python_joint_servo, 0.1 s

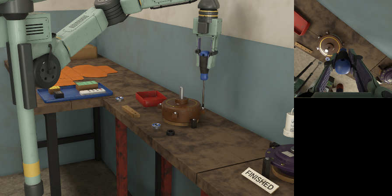R joints -9 117 86 76 63 101 -83, 694 -299 1020, -2 1 -100, 24 -97 -2, 31. Torso joints 604. Base. Camera -400 -1068 1282, 69 66 -28, 69 -72 0
arm.servo_j([-0.162, 2.042, 1.500, 1.321, 1.108, 1.763, -1.456])
arm.gripper.move(0.031)
torso.move(0.604)
base.move(0.000, 0.000, 0.000)

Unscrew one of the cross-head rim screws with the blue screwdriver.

arm.servo_j([-0.173, 2.040, 1.495, 1.331, 1.103, 1.752, -1.955])
arm.gripper.move(0.022)
torso.move(0.603)
